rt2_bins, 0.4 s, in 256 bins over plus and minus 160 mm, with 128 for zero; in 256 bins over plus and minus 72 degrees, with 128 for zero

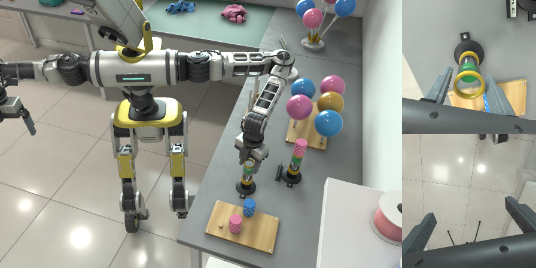R 283 -370 318, 0 0 -100, 0 100 0, 110. L 289 396 127, 0 0 -100, 71 70 0, 51. Base. Camera 1044 206 1030, -72 2 -70, 3 100 -1

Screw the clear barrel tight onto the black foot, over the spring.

0 128 128 128 128 128 128 0 128 128 128 128 128 129 176 128 128 128
